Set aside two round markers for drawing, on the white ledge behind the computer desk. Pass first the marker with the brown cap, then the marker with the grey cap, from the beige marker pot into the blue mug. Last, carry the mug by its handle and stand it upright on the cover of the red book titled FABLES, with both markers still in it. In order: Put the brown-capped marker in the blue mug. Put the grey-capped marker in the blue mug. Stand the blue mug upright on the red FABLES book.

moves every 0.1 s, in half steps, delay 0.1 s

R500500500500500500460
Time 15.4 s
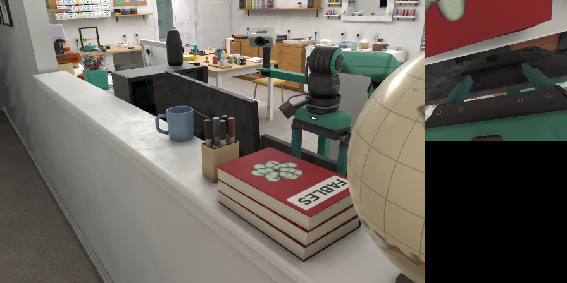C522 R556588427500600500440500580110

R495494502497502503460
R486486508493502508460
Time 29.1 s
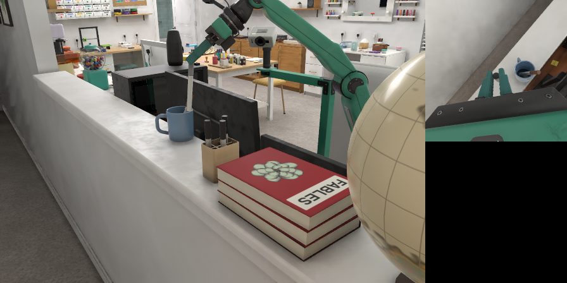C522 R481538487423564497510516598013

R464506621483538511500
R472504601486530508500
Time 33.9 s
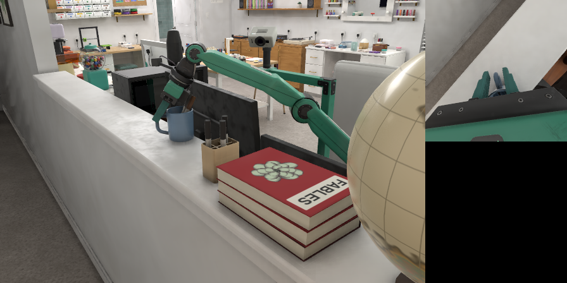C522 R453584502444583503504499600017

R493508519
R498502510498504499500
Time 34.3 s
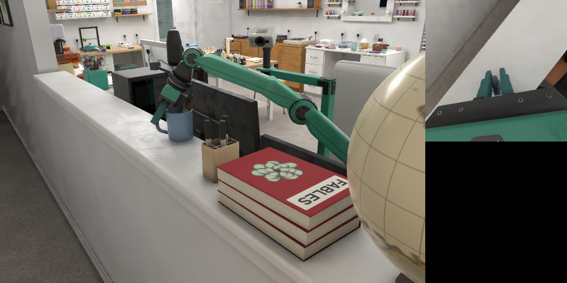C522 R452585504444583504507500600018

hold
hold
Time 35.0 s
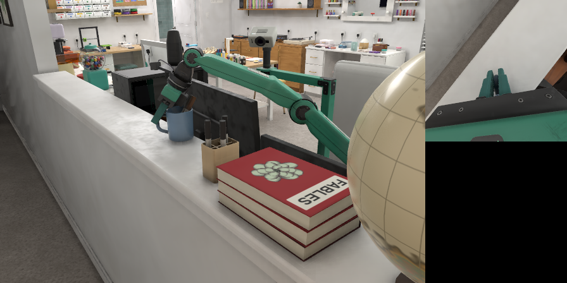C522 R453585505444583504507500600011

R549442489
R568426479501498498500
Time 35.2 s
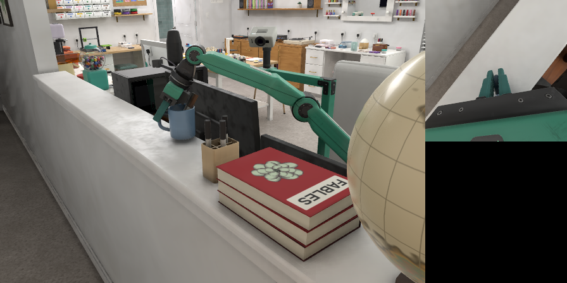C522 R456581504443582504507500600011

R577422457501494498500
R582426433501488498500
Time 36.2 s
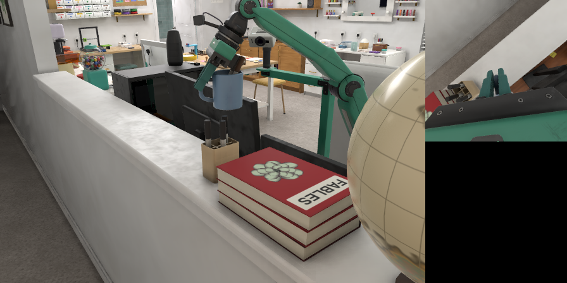C522 R492550469444582490482500598011

R579450391501472498500
R575464383501470498500
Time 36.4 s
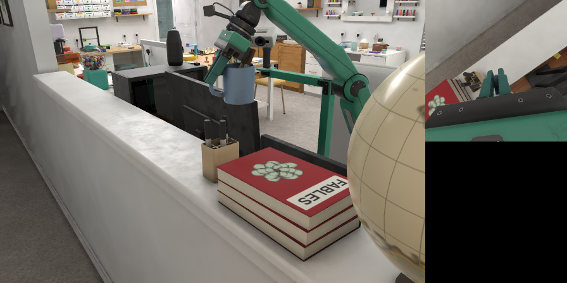C522 R499546460446583485474500596011

R568480374498468499500
R563492370498468499500
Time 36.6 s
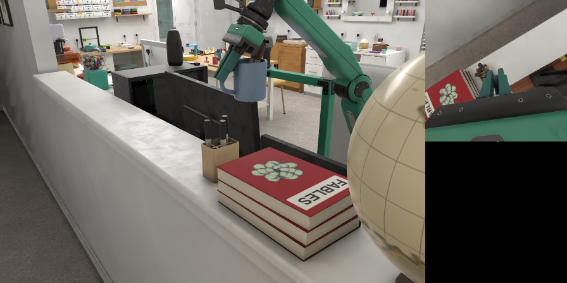C522 R505543449447583480465500594011

R556502367498468499500
R549510367501468498500
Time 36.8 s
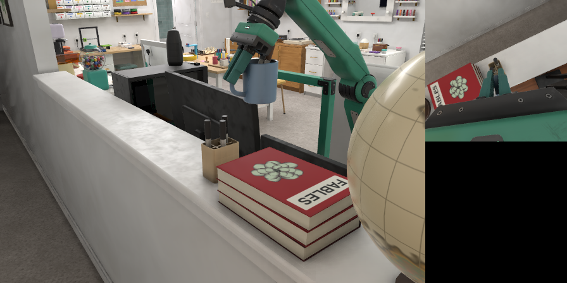C522 R510543438449582475456500590011

R534524367501470498500
R522536371501472498500
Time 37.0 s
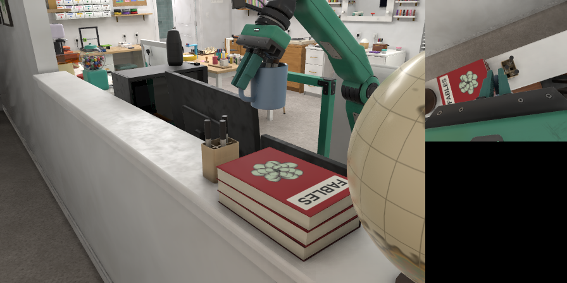C522 R514544427452583471448500585011

R510546375500476500500
R502550379500480500500
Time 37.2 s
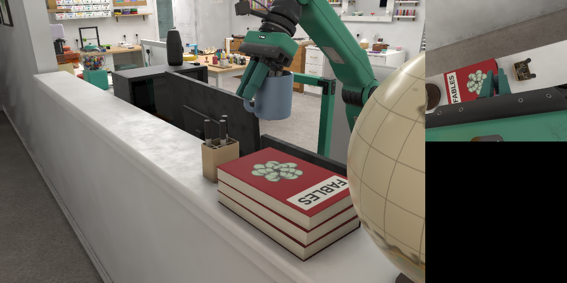C522 R515548416454583467441500581011

R499550382500482500500
R498550388501482498500
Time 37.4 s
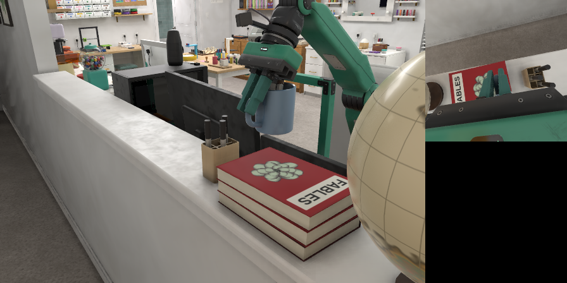C522 R515553405456583464437500577011

R500542406500486500500
R501532430500490500500
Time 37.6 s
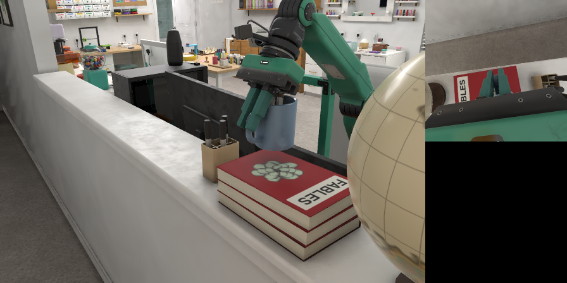C522 R514557396458583462433500574011

R503516458
hold
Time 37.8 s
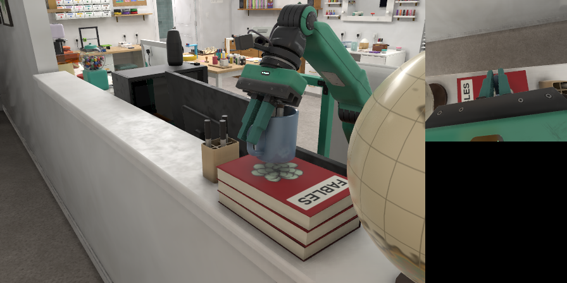C522 R515559392459583461431500573011

hold
R502500501
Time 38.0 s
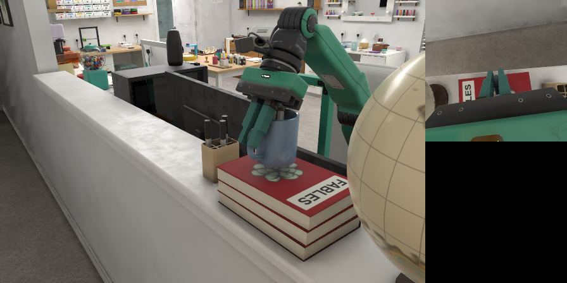C522 R515559391459582461431500572011

hold
R500502500
R500508500
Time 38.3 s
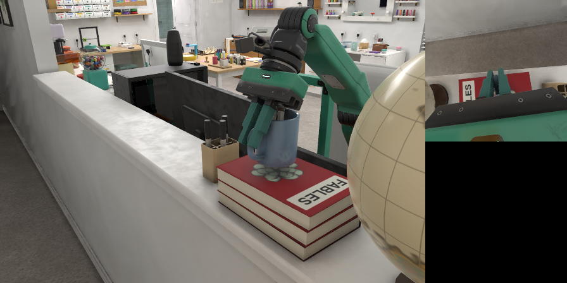C522 R515559391459582461431500572011

R500518500
R501524503
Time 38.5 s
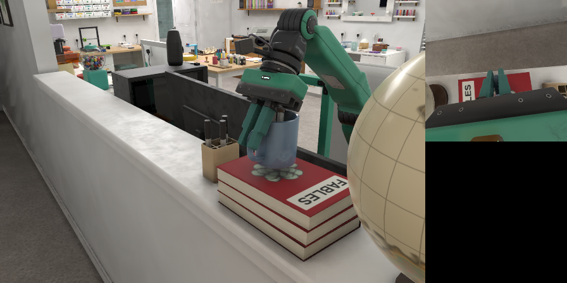C522 R515561391459582461431500572011

R501526503500500500529
R502518501
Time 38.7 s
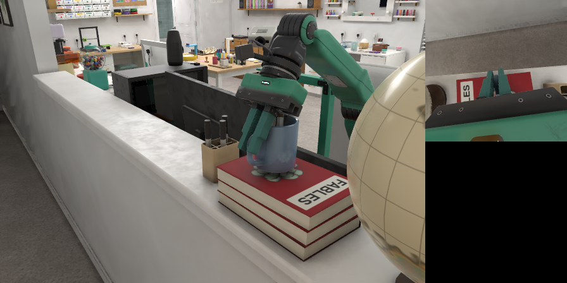C522 R514563391459582461431500572011

hold
R502504501
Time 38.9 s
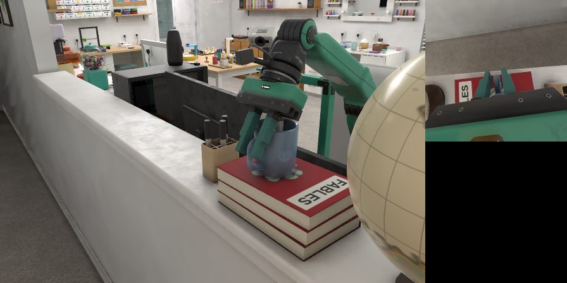C522 R515564391459582461431500572040

hold
hold
hold
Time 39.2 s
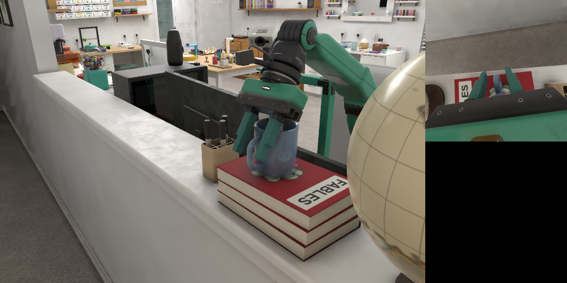C522 R515564391459582461431500572040

R508486507
R516468515
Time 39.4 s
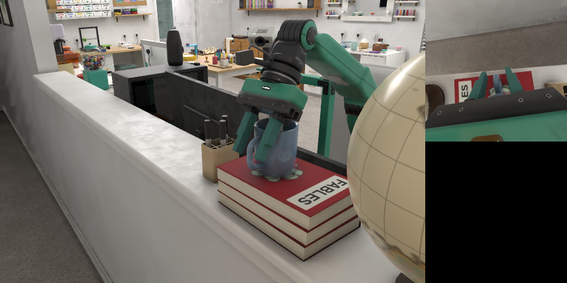C522 R515564391459583461431500572040

R529440526499500502500
R538422536497500503500
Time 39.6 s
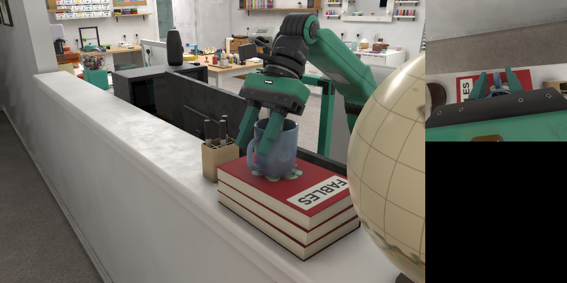C522 R517559393459582461431500572040

R544410543493500508500
R547406544489500511500
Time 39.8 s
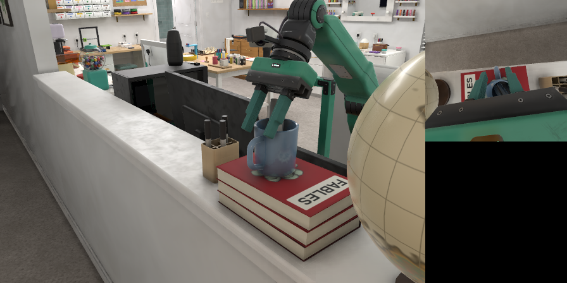C522 R521551397457581459431500572040

R551414550492500510500
R559424557
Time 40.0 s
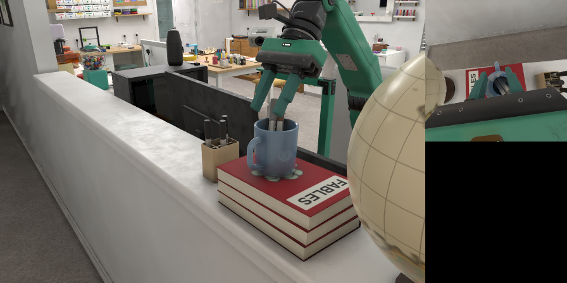C522 R525543401455578457431500572040

R567442565501500498500
R572454569504500495500
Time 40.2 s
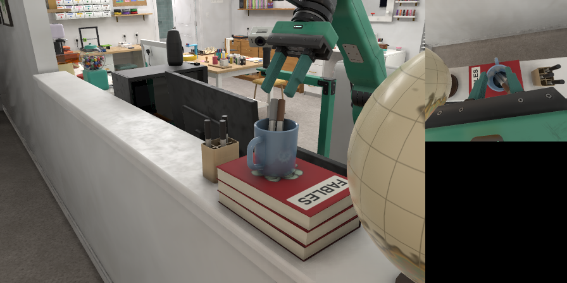C522 R531537407454577456431500572040

R563468559507500494500
R548478547
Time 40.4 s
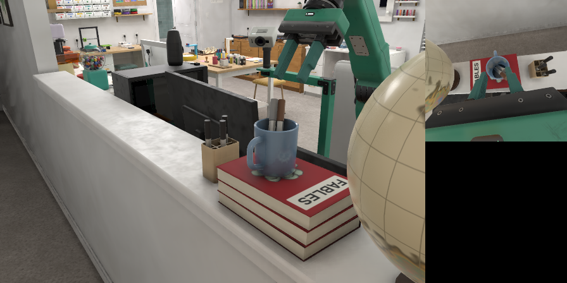C522 R538534413456579458431500572040

R527488525503500497500
hold
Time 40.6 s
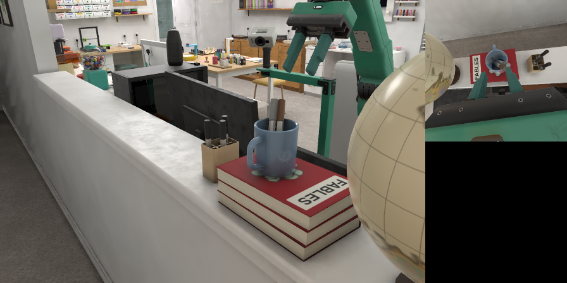C522 R541532416456580458431500572040

hold
hold
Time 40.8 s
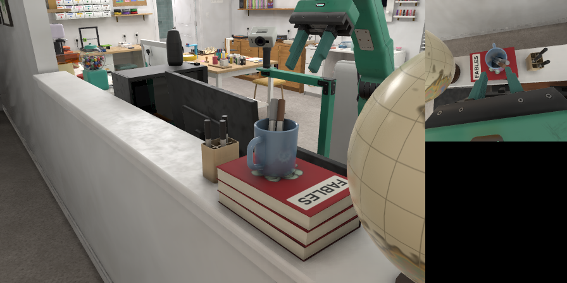C522 R541532416457580459431500572040

hold
hold
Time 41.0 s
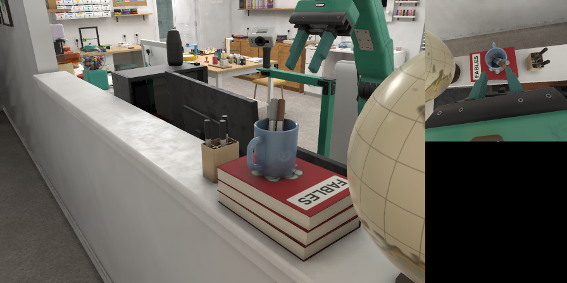C522 R541532416457580459431500572040

hold
R500500500
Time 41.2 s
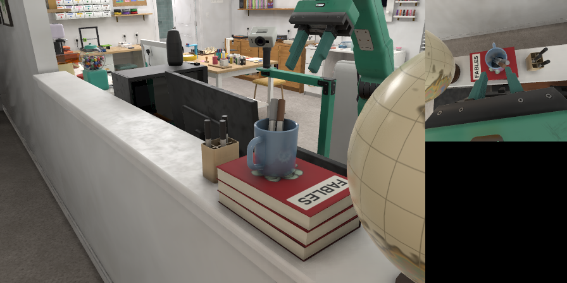C522 R541532416457580459431500572040

hold
hold
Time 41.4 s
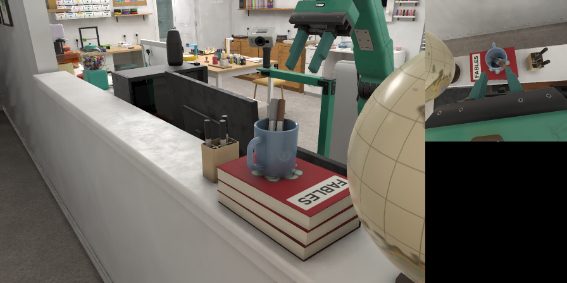C522 R541532416457580459431500572040

hold
hold
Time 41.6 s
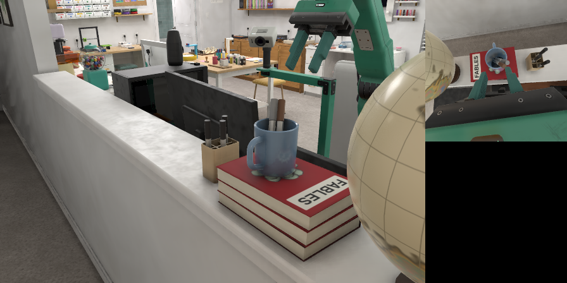C522 R541532416457580459431500572040

done
